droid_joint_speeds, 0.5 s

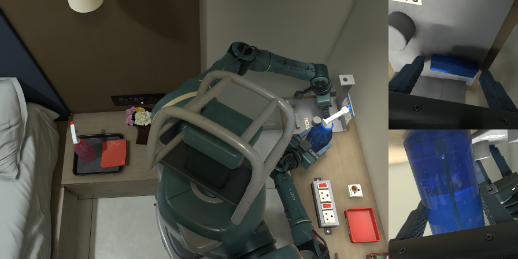R joints 36 0 -87 76 -46 -63 96, 497 125 885, 95 25 -20, -25 97 0, 72. L joints 66 34 -90 57 81 -47 -1, 622 252 829, 33 -17 -93, 44 90 -1, 85. Torso joints 472. Base. Camera -89 -228 2110, 15 41 -90, 92 -40 -3

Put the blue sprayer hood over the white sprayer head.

[0.00, 0.00, 0.00, 0.00, 0.00, 0.00, 0.00, 0.38, 0.00, 0.00, 0.00, -0.01, 0.00, 0.00, -0.01, 0.43, 0.000, 0.000, 0.000, 0.000]
